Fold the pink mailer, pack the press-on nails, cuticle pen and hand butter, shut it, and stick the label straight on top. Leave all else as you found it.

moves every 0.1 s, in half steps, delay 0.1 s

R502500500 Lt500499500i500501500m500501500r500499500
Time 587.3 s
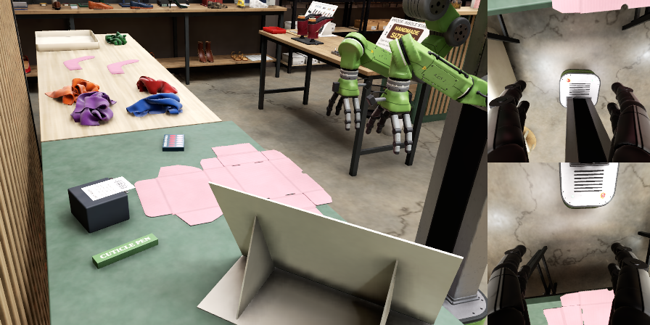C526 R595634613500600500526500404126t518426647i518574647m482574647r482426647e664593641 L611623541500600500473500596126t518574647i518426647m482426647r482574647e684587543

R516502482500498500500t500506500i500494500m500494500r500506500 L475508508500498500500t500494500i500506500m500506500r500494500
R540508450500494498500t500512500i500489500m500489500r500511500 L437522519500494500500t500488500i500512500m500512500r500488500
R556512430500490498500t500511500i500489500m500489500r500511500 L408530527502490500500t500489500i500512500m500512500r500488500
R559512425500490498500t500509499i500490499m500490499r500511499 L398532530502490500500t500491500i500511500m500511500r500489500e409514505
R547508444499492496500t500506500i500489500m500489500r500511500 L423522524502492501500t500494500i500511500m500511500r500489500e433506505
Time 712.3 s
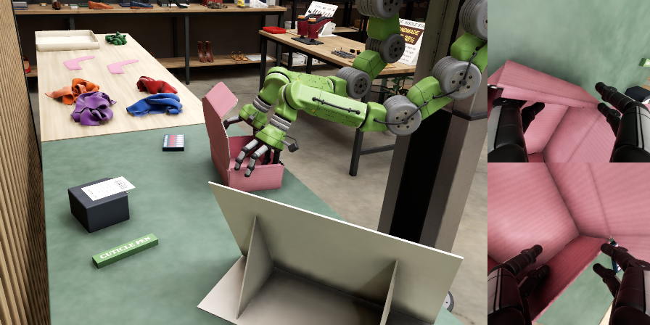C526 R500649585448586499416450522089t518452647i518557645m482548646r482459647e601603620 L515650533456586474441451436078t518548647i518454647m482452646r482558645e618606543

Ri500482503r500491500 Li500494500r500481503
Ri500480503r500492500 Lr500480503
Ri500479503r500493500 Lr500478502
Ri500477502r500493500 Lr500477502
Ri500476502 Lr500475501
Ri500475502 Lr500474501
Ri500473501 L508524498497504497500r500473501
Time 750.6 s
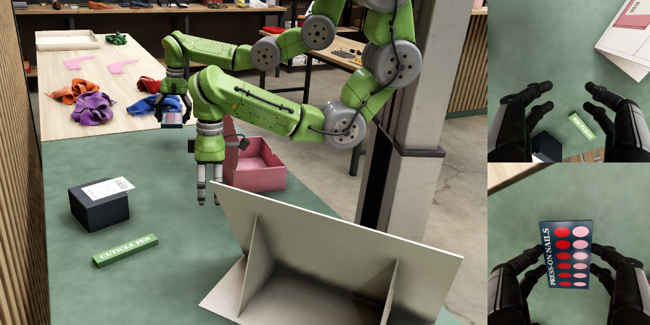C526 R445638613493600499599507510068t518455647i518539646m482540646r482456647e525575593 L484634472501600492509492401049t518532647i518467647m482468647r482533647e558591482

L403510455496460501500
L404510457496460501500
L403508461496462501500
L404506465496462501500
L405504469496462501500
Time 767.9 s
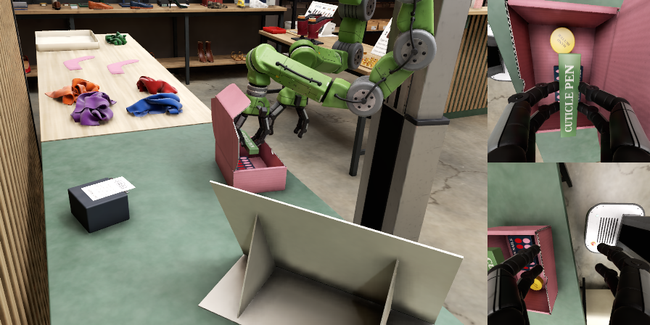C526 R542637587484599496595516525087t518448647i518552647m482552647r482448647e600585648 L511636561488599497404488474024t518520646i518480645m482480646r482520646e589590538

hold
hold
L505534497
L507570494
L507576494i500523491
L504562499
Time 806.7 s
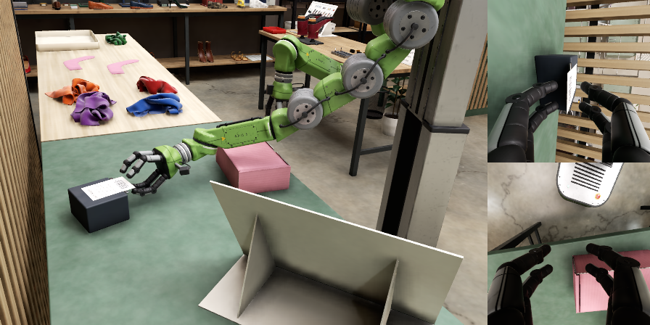C526 R537637602493600493528495404053t519465647i518535646m482535647r482465647e612598627 L431645506425520437484402487034t519525647i518475647m482475646r482525647e546598535

hold
hold
Lt500497500i500503500m500502500r500497500
Lt500494500i500505500m500504500r500495500
Li500505500m500504500r500495500
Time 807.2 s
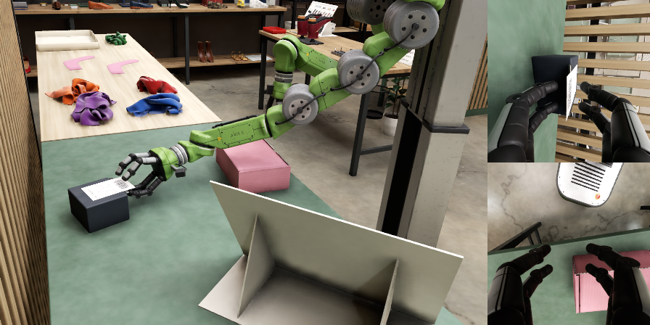C526 R537637602493600493528495404053t519465647i518535646m482535647r482465647e612598627 L429645505425521437484402487028t519522647i518477647m482477646r482523647e545597535

Lt500494500i500505500m500504500r500495500
Lt500495500i500505500m500504500r500495500
Lt500495500i500505500m500504500r500495500
Lt500495500i500505500m500504500r500495500
Lt500495500i500505500m500504500r500495500
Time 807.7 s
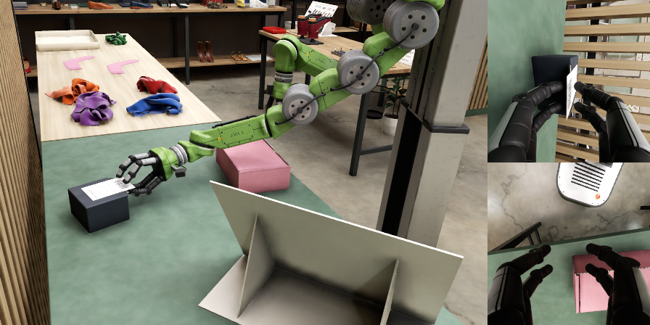C526 R537637602493600493528495404053t519465647i518535646m482535647r482465647e612598627 L429645505425521437484402487013t519514647i518485647m482483646r482515647e545597535

Lt500495500i500505500m500504500r500495500
Lt500495500i500506500m500504500r500495500
Lt500495500i500506500m500504500r500495500
Lt500495500i500506500m500504500r500495500
L502494500t500499500i500505500m500504500r500495500
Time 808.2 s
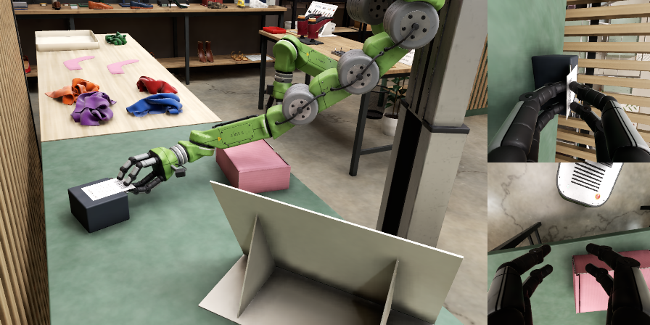C526 R537637602493600493528495404053t519465647i518535646m482535647r482465647e612598627 L429645505425521437484402487000t519507647i518492647m482488646r482508647e545597535

L504484501i500501499m500504500r500496500
L505472503m500504500
L510460506502500500500m500505500r500499499
L517448512501500498500t500498499i500502499m500501500r500498499
L527432520505500495500t500495498i500507497m500506497r500493497
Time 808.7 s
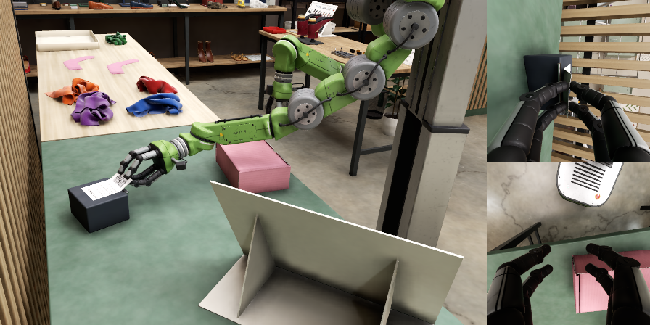C526 R537637602493600493528495404053t519465647i518535646m482535647r482465647e612598627 L431637506425522438483403486000t519507647i518492647m482492647r482506647e552601535

L533426525506500492500t500493497i500510496m500508496r500490496
L522448517505500495500
L510482506
hold
hold
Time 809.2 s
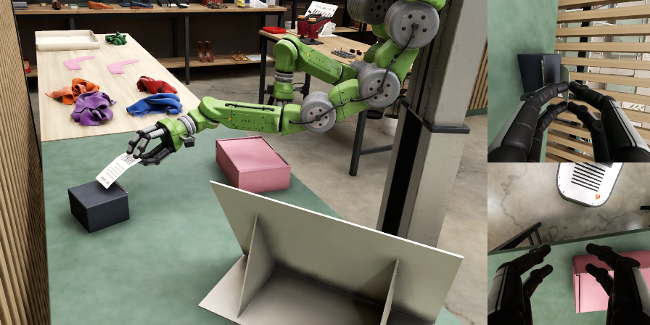C526 R537637602493600493528495404053t519465647i518535646m482535647r482465647e611598627 L435627510426527439479404483000t519506647i518493646m482492647r482504646e558602535

hold
hold
L504496499
L504496499
hold
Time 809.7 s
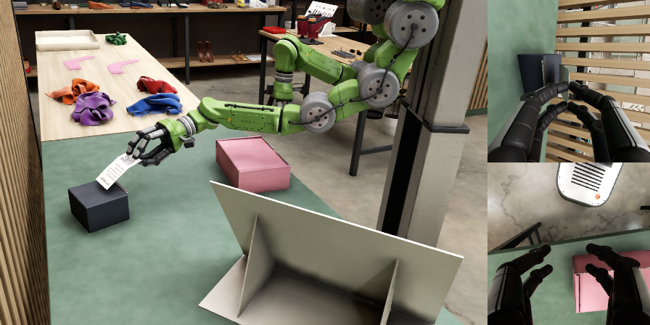C526 R537637602493599493528495404053t519465647i518535646m482535647r482465647e612598627 L436627510426527439479404483000t519506647i518493646m482492647r482504646e558602535

L502498500
hold
hold
R489496496502484500500t500506500i500495500m500494500r500506500 L538490522501504498500
R475494491503468497500t500511500i500489500m500489500r500511500 L571480543503510493500
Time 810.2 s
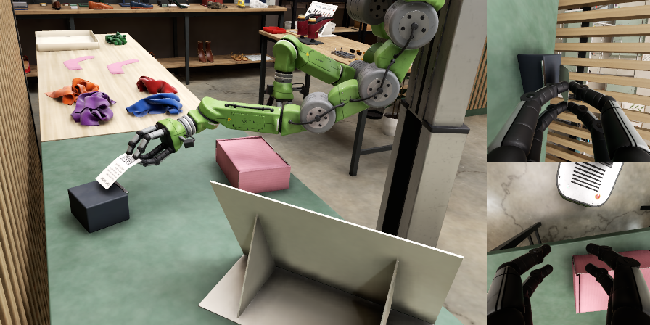C526 R536637602494600493533495406051t519466647i518534646m482534647r482466647e610598627 L438626511425528440478404483000t519506647i518493646m482492647r482504646e561604535

R471494490503462497500t500512500i500488500m500488500r500512500 L588478552503514493500
R471494490503464497500t500513500i500488500m500488500r500512500 L587476550503514495500
R469492491503464497500t500513500i500488500m500488500r500512500 L587478550503514495500
R469492491501462498500t500506500i500489500m500489500r500511500e458494487 L583478551503514495500e580506490
R469494491502462500500t500505500i500495500m500495500r500505500 L583480551501514496500
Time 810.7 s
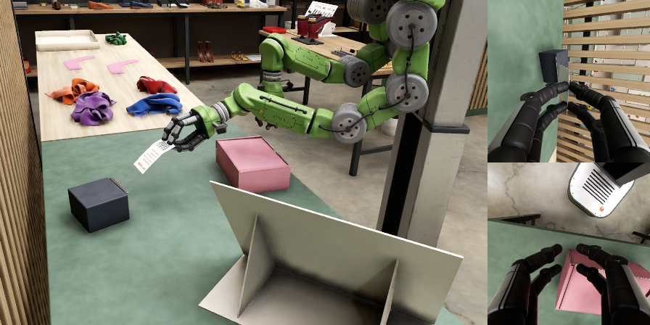C526 R527635599500600495563496422014t519486647i518516647m482516647r482484647e598594623 L461621526420534451470406483000t519506647i518493646m482492647r482504646e585609534

R469494491502464500500t500502500i500499500 L583478551501516496500
R471494490501464498500t500507497i500494497m500493497r500506497 L585478550501516496500
R473492492501464498500t500501500i500498500m500497500r500502500e458492489 L581480547501514498500
R482494494500478498500t500503499i500495499m500495499r500505499e472500494 L550488530
Rt500505498i500492497m500492497r500509497e489502498 L517494510500502500500
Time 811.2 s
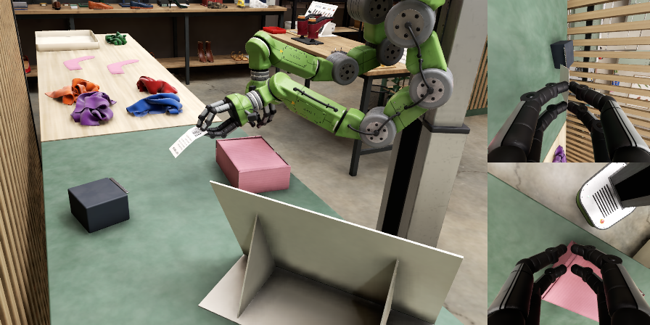C526 R520634597504600496583495445005t519490646i518511646m482511646r482489646e589591620 L480616538415537462466407486000t519506647i518493646m482492647r482504646e602610529

Rt500498501i500501501m500501501r500499501
R502500501500500502500
hold
L504498501
Rm500501500
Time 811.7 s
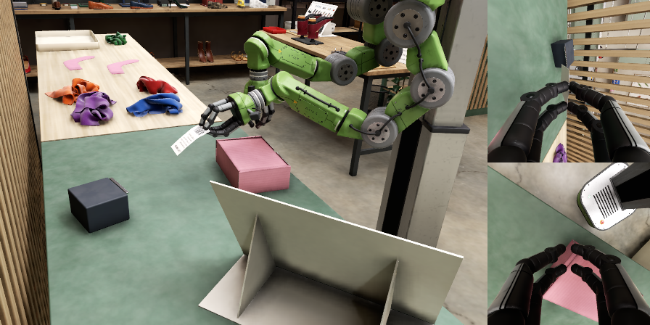C526 R520634597504600496583495445008t519488647i518512647m482511647r482488647e589592620 L480616538415537462466407486000t519506647i518493646m482492647r482504646e602610529

hold
L500500500
L500502502
hold
hold
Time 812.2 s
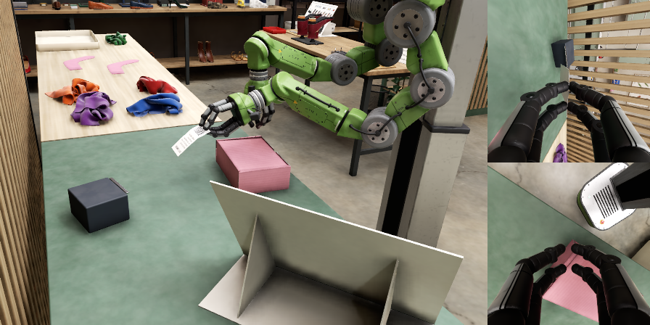C526 R520634597504600496583495445008t519488647i518512647m482512647r482488647e589592620 L480617538415537462466407486000t519506647i518493646m482492647r482504646e601610530

hold
L502498500 B501496505
B505484519
B510470537
B514458550
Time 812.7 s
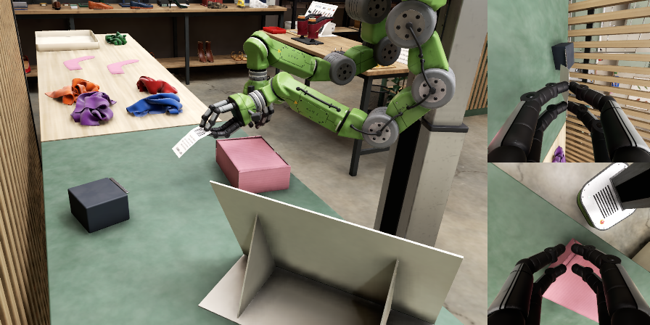C526 R517634596503600497586496450008t519488647i518512647m482512647r482488647e585592624 L481617535417537457467407484000t519506647i518493646m482492647r482504646e602610535

B515454555
B514457552
B511467540
B506483521
hold
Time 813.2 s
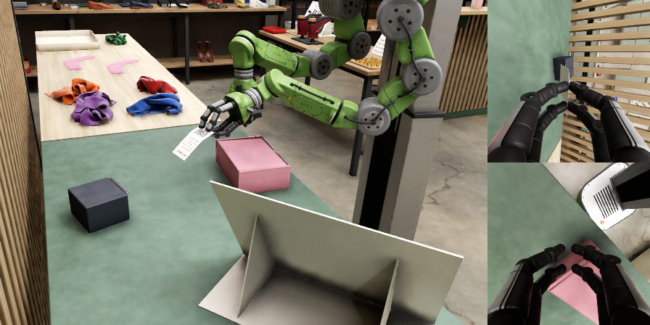C526 R507635600505600496593494464008t519488647i518512647m482512647r482488647e571592636 L481617535425537444469407480000t519506647i518493646m482492647r482504646e602610550

hold
hold
hold
hold
hold
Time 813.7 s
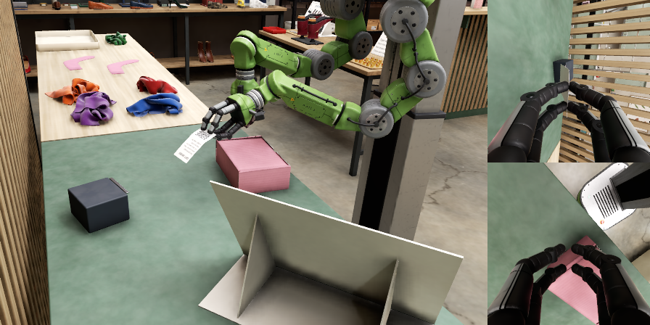C526 R509634598504600497593495464008t519488647i518512647m482512647r482488647e571592635 L482617532425537445469407479000t519506647i518493646m482492647r482504646e602610549

hold
hold
hold
R490496484501484498500 L536500521502508500500
R474494475501468496500 L566504544504514499500
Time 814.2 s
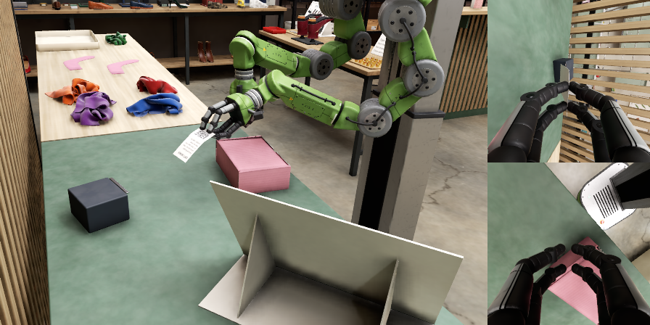C526 R507634597505600498595494468008t519488647i518512647m482512647r482488647e569591635 L484617534424537447469407479000t519506647i518493646m482492647r482504646e605610549

R469492474499462496500 L577506556502516500500
R471494480500462498500 L573504559500516500500
R472494484500464498500 L572504561500516500500
R474492485499464496500 L572504563500516500500
R474492485499462496500 L572508563500516500500
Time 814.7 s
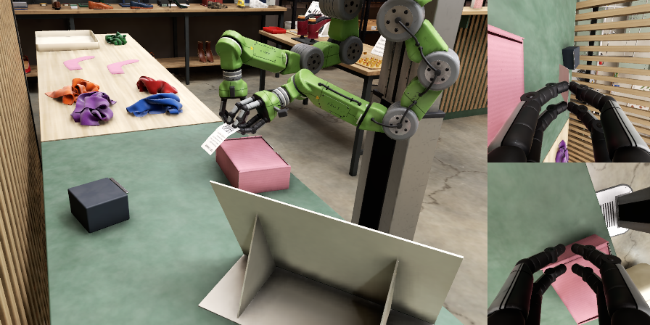C526 R499633592510599501599490502008t519488647i518512647m482512647r482488647e559585628 L504618551417538459466408483000t519506647i518493646m482492647r482504646e622608540

R472494484499462496500 L572510563500516500500t500494497m500507497
R472494484497464497500 L570512562500516502500e516496447
R474494485497466497500 L566512557500514502500e505500450
R484496493500478498500 L543508535
L515502513500504500500
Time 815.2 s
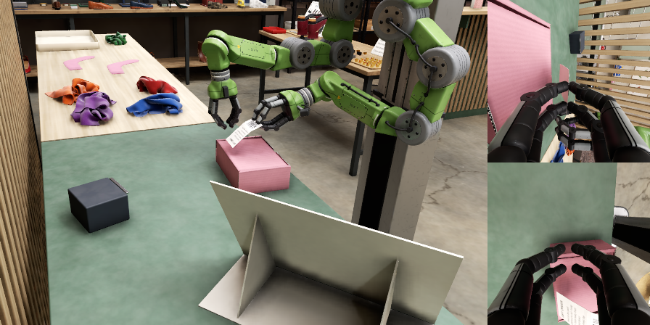C526 R492631588514599504594486532008t519488647i518512647m482512647r482488647e550579623 L520621565412537469465407487000t519505646i518493646m482491647r482504646e626607528

R502498501498500500500 L503500503
hold
hold
hold
hold
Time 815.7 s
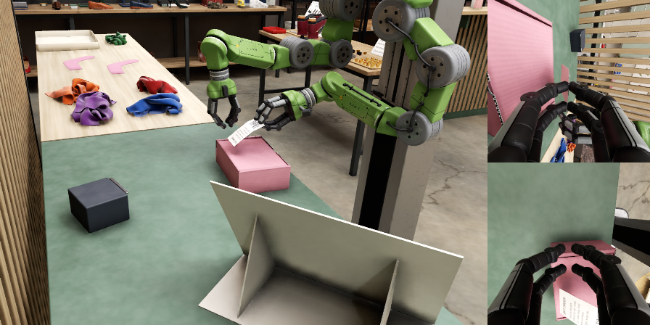C526 R492631588514599503594486533008t519488647i518512647m482512647r482488647e550579624 L520621565412537470465407488000t519505646i518493646m482491647r482504646e626607527

R500500502
R500500502
hold
hold
R500500498 L500508502
R499500496 L498516500
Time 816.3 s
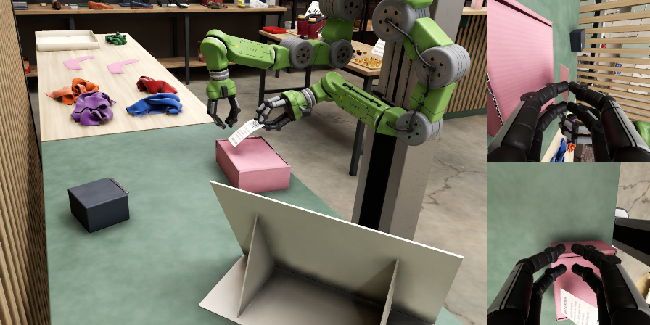C526 R492632588514599503594486532008t519488647i518512647m482512647r482488647e550580624 L520621565412537470465407488000t519505646i518493646m482491647r482504646e626607528

R501500496 L498522500
R503500495 L502524500
R504502493 L502526501
R506502490 L502526501500500498500
R510502483 L505522503504500491500
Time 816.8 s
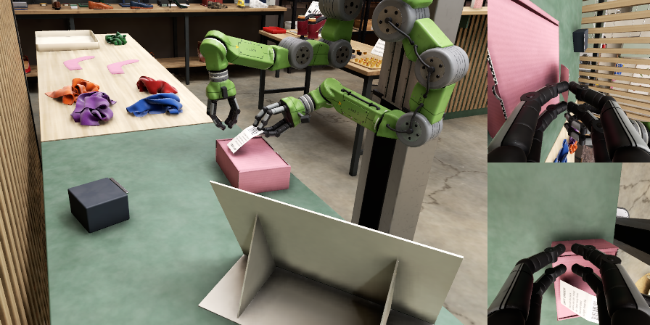C526 R492632586514599503594486532008t519488647i518512647m482512647r482488647e550580623 L520628565412538470465407488000t519505646i518493646m482491647r482504646e627608528

R515504474 L507516503508500482500
R519506467 L507514503508500473500
R524506460 L507514503509500469500
R530508442 L507518504511500467500
R534512424 L507522504511500469500
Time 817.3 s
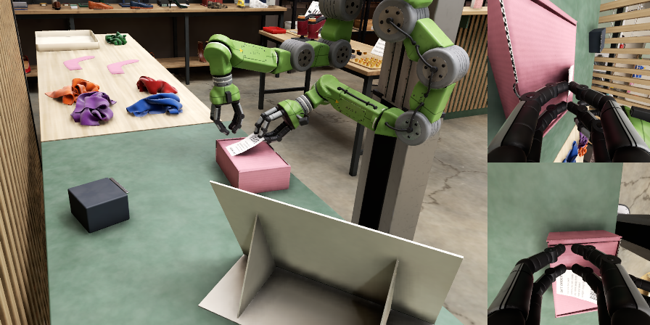C526 R497634577514599503594486532008t519488647i518512647m482512647r482488647e551582618 L521633566422557473446418481000t519505646i518493646m482491647r482504646e626607532

R537518420 L505526503510500473500
R532520427 L502526501508500480500
R521512456 L502516501504500489500
R509502486
L502502501
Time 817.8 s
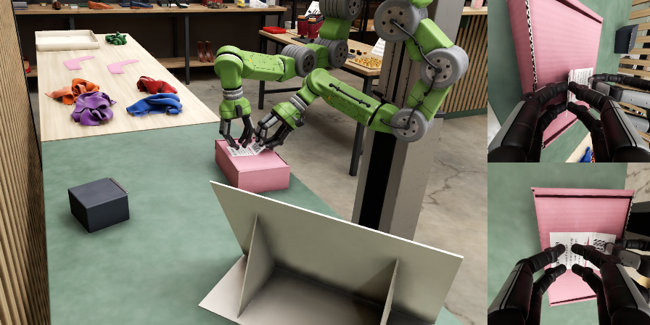C526 R504638560514599504594486532008t519488647i518512647m482512647r482488647e551584611 L522639566434572478433430476000t519505646i518493646m482492647r482504646e625607536

hold
hold
hold
R500514500
R498528500
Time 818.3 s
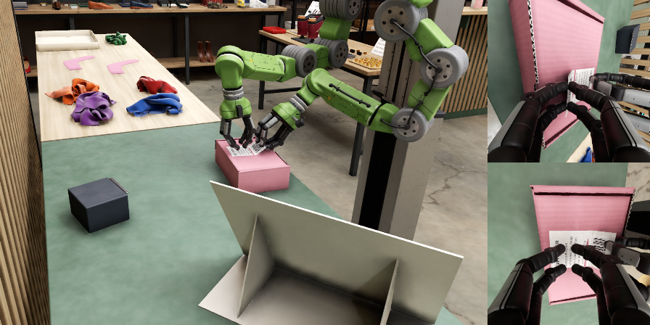C526 R504638560514599503594486533008t519488647i518512647m482512647r482488647e551585611 L522639566434572478432430476000t519505646i518493647m482492647r482504646e625607536

R500532502
R503526505e503508503
R508526506
Rt500496502
Rt500495503
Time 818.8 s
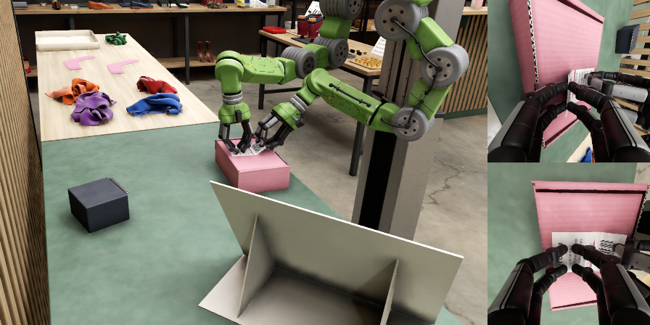C526 R503641559512599502594488533004t519492644i518512647m482512647r482490645e551586611 L522639566434572478432430476000t519505646i518493647m482491647r482504646e625607536

Rt500494503r500496502 Li500510496r500491496
Rt500493504 Lt500496499i500508497m500505498r500493497
Rt500492504r500495502 L500498500t500499499i500503499m500502499r500498499
Rt500491504 L502496501t500501500i500499500m500499500r500501500
Rr500495503 L509494504t500501500i500499500m500499500r500501500
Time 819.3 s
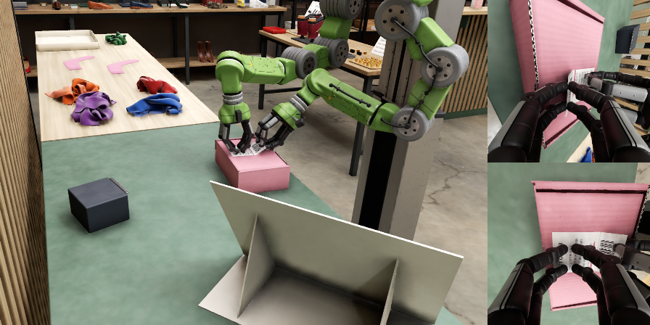C526 R503641559511599502594488533004t519492645i518512647m482512647r482490645e551586611 L522639566434572477432430476000t519506647i518493647m482491647r482504646e625607536

Rt499490505r500494503 L518494506t500502500i500498500m500498500r500502500
Rt499489505 L525494509t500503500i500498499m500498500r500502500
Rt499487506r500491504 L527494510t500506500i500495499m500495500r500507500
R504522507501500498500t500485506r500490504 L532490513t500510500i500490498m500491500r500512500e502500481
Rt500483507r500488504 L540488513i500490497m500493499
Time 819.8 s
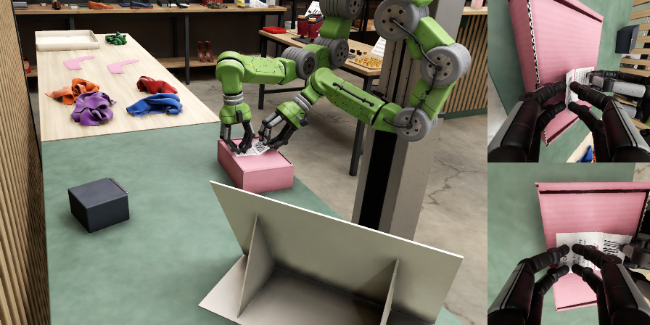C526 R504642560513599503594487532003t518495644i518513647m482512647r482493645e552586610 L527639568434571478433430477008t519511647i518486649m482486647r482509646e626606532

Rt500481507i500497500r500487505 L549482515i500492496m500497499
Rt500480507r500486505 L547480518t500502500i500498499
Rt501479507r500486505 L527492512i500502501
Rt501479507r500486505 L505498505
Rt501478507r500486505
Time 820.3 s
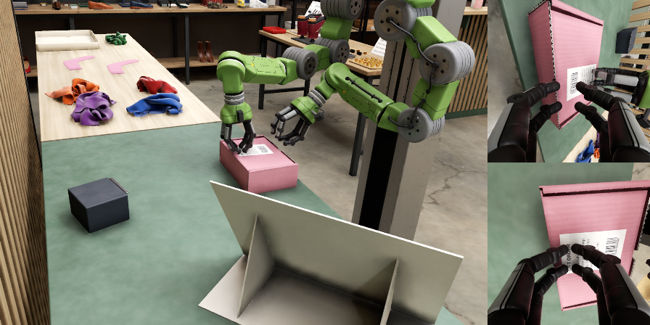C526 R504641560512599503594487532003t518493645i518512647m482512647r482491646e551586610 L537635571434571477433430476022t519518647i518480646m482482646r482518647e626604526

Rt501477507r500485505
Rt501476507
Rr500484505
L494502501
R497526507t501476506r500484505 L490502502
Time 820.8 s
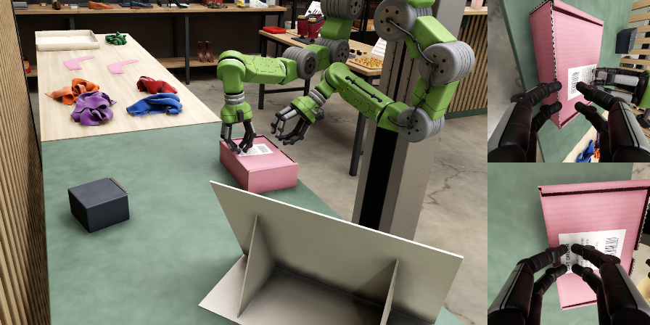C526 R504641560512599503594488532004t518491645i518511647m482512647r482489646e552586610 L537635571434572477433430476021t519518647i518481647m482482646r482518647e625604527

L490502500
hold
Rr500485504
hold
hold
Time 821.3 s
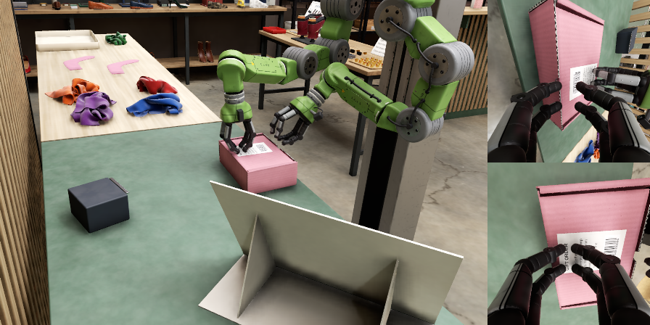C526 R504641559512599502594488532007t519488646i518511647m482512647r482487647e552586611 L536635571434572477432430476021t519518647i518481647m482482646r482518647e625604527

Rt500481505
R498528509r500487504 L498502499t500502500i500498500m500498500r500503500
R497516507t500482505 L507500486t500504500i500496500m500496500r500504500
R502502508t500483505r500488504 L518496471e524498472
R532492515501496496500 L526496463i500498500
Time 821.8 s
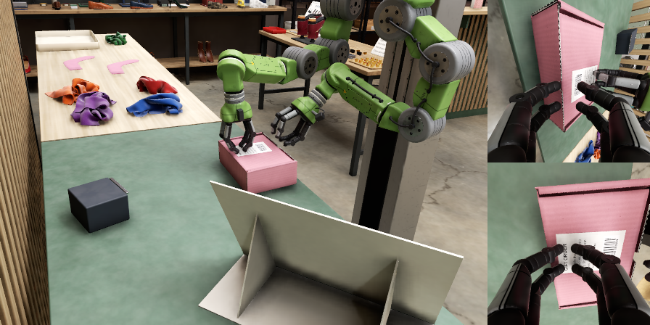C526 R504640560512599503594487532016t519480649i518511647m482512647r482482649e552585611 L538635568434572478432430476027t519521647i518478647m482479646r482521647e628604524

R567490522501492498500t500496501i500499499m500499499r500498500 L530494462
R575496522500492498500t500513496i500494497m500494497r500514495 L533492464
R562508521t500519494i500491496m500491496r500520493 L535494465
R536520514t500516495i500491497m500491497r500518494 L535494465
R512526507t500509496i500493497m500493497r500511495 L531494466
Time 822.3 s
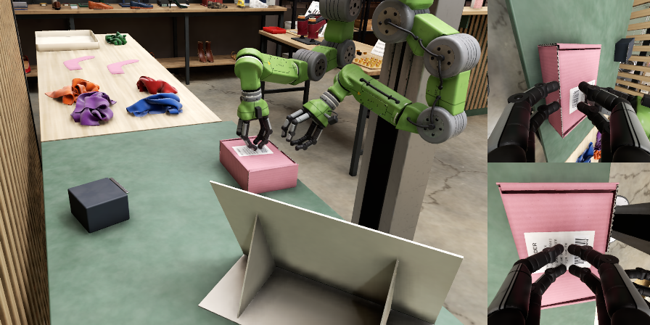C526 R519641564513599503592487536000t519490645i518504644m482505644r482492645e563589618 L547633558434572478432430476028t519522647i518478647m482478646r482522647e637599513

R500518502t500498501i500508503m500507503r500496502 L517498476
hold
Rt500494504
Rt500493504r500494502
Rt500492504r500494502
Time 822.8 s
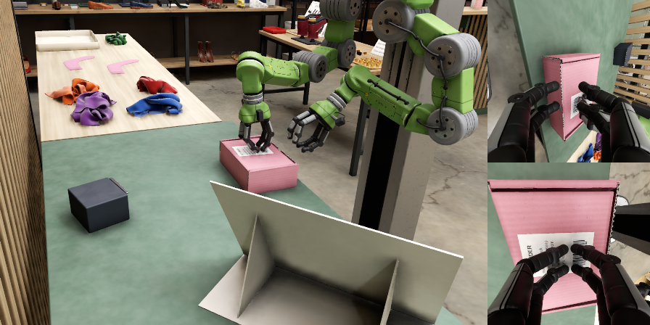C526 R518642564513599503592487536003t519493644i518511646m482512647r482492645e562590618 L549633555434572478432430476028t519522647i518478647m482478646r482522647e639598511

Rt499491504r500493502 L500500502
R503506503t499491504
R503494503t499490505r500493503
R514486507t499490505
R537482516t500492503r500499501
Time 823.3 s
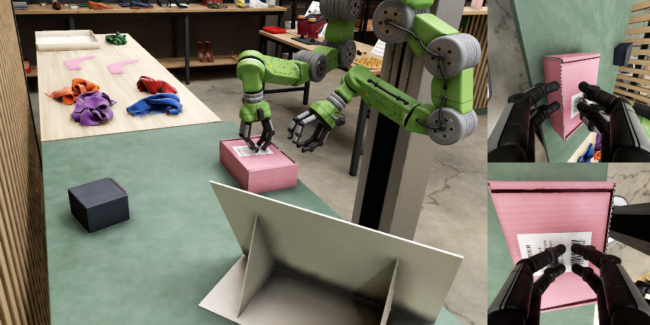C526 R520640565513599504592486536012t518484649i518512646m482512647r482485648e563589619 L549633555434572477432430476028t519522647i518478647m482478646r482522647e639599511

R550488519t500498500r500503499
R541504517t501504498
R523518511t501506497
R510524506t500505498
R503518503t500503499
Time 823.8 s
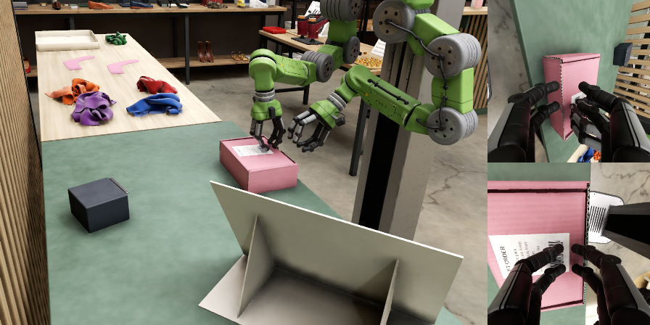C526 R528641568513599503592487536009t519487647i518512646m482512647r482487647e569591623 L549633555434572477432430476028t519522647i518478647m482478646r482522647e639599511

R503514503
hold
hold
R505498505t500495501i500503500m500503500r500496500
R505482503t500488501i500508500m500508500r500489500
R498452500t500485501i500510500m500510500r500488500
